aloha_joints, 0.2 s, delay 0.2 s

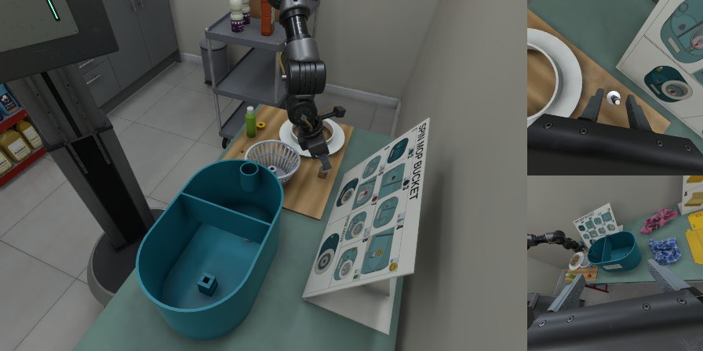R joints 74 65 -43 144 -62 0 -43, 441 -199 460, 47 69 -55, 66 -69 -30, 110. L joints 82 53 -123 85 -51 -27 -1, 529 546 78, 24 36 -90, 83 -56 0, 40. Torso joints 914. Base. Camera 931 16 705, -54 41 -74, 60 80 0
[1.437, 0.931, -2.139, 1.489, -0.883, -0.478, -0.020, 0.37, 1.290, 1.139, -0.744, 2.508, -1.089, 0.005, -0.757, 1.00, 0.914, 0.000, 0.000, 0.000]

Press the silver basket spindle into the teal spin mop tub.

[1.437, 0.930, -2.138, 1.489, -0.884, -0.478, -0.020, 0.00, 1.290, 1.139, -0.744, 2.508, -1.089, 0.005, -0.757, 1.00, 0.914, 0.000, 0.000, 0.000]
